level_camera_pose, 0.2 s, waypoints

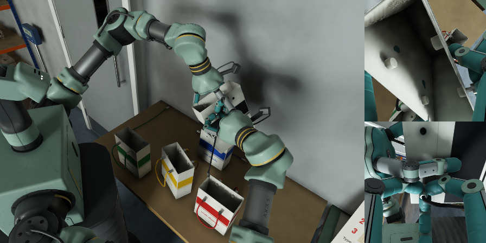R 125 441 521, -34 28 90, 1 96 -29, 6, tips 0 -12 132, 7 4 132, -12 7 133. L 145 469 576, 46 89 -5, 43 -27 -86, 73, tips 0 44 146, 38 -27 146, -31 -29 145. Base. Camera 1801, 4 68 73, 100 -6 0
R531610380466528590501596471006t500500500i500500500m500500500 L536617394546589495543473414073t500500500i500500500m500500500 B500500500

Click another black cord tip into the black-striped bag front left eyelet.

R530611382466530589502595469008t500517486i479488479m524486478 L536617393546589496544473414059t500492499i488511498m508515498
